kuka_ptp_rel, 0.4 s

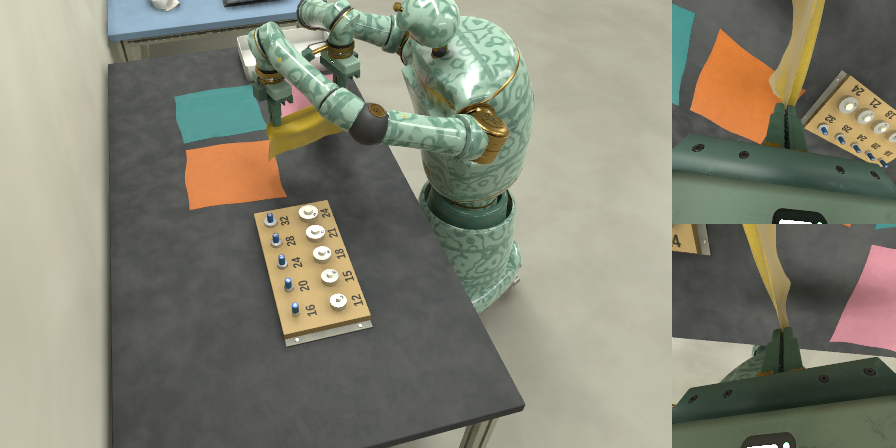R joints 128 11 -68 101 -124 143 21, 438 -9 200, 1 1 -100, 34 -94 0, 2. L joints 130 8 -78 59 158 -145 -47, 618 52 198, -1 0 -100, -33 94 0, 3. Torso joints 119. Base. Camera 782 1254 1078, -18 -67 -72, -97 26 0

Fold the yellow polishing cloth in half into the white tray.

R: PTP_REL {A1 -0.11, A2 0.36, A3 0.14, A4 0.33, A5 0.05, A6 0.00, A7 0.00}
R: GRIP(4.4)
L: PTP_REL {A1 0.08, A2 -0.38, A3 -0.09, A4 -0.37, A5 0.02, A6 -0.05, A7 0.03}
L: GRIP(5.4)
SET_base({forward 2.2, left -23.3, turn_left -1.32})
